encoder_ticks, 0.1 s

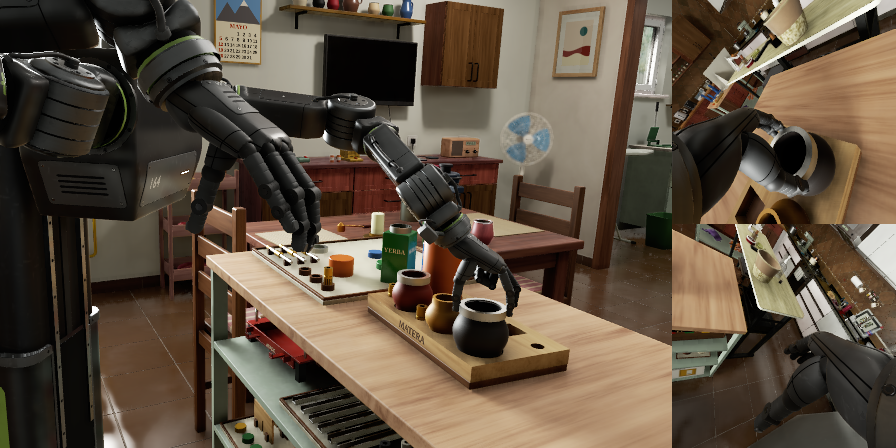R joints 67 113 -52 132 87 -66 37, 361 -421 318, 0 0 -100, 98 -18 0, 81, tips 13 -10 103, 18 89 104, 3 90 105, -11 90 102, -24 88 86. L joints 87 18 -108 83 49 -59 79, 617 28 109, 3 2 -100, -100 5 -3, 66, tips 13 -1 105, 20 -79 105, 5 -79 105, -9 -36 47, -18 -35 43. Torso joints 799. Base. Camera 479 -873 426, -11 97 -21, 99 12 4
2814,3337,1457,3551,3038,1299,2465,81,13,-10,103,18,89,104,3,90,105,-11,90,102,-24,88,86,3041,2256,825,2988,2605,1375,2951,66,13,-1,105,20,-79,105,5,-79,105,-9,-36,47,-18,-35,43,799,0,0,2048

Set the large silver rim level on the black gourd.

2814,3336,1457,3550,3037,1299,2465,81,13,-10,103,18,89,104,3,90,105,-11,90,102,-24,88,86,3040,2257,824,2987,2605,1380,2945,51,14,-13,106,19,-73,106,5,-73,105,-9,-36,47,-18,-35,43,799,0,0,2048
